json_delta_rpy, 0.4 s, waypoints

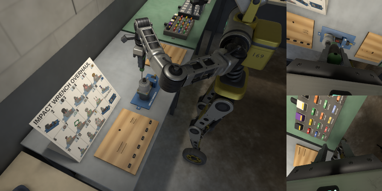R 329 -430 190, 0 0 -100, -77 -64 0, 46. L 438 264 246, 2 1 -100, 7 -100 -1, 32. Base. Camera 126 927 911, 26 -56 -79, -91 -42 0

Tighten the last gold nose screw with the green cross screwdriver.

{"right": {"position": {"x": 0.0, "y": 0.0, "z": -0.1}}, "left": {"position": {"x": 0.2, "y": -0.1, "z": 0.4}, "rotation": {"roll": -0.1, "pitch": -0.3, "yaw": 52.2}, "grip": 0.00}, "base": {"forward": 0.0, "left": -0.1, "turn_left": 0.0}}
